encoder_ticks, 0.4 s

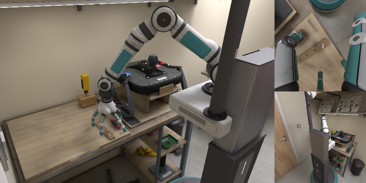R joints -49 46 100 0 34 -41, 416 409 96, 0 0 -100, 0 100 0, 142, tips 0 -77 147, 113 -36 129, 47 64 147, -47 65 147, -113 -37 129. Torso joints 738. Base. Camera -426 854 791, 71 -54 -46, -60 -80 2
1492,2571,3186,2051,2435,1577,142,0,-77,147,113,-36,129,47,64,147,-47,65,147,-113,-37,129,738,0,0,2048

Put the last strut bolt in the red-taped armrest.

1493,2576,3183,2051,2432,1577,116,0,-69,146,113,-36,129,36,50,147,-38,52,146,-113,-37,129,738,0,0,2048
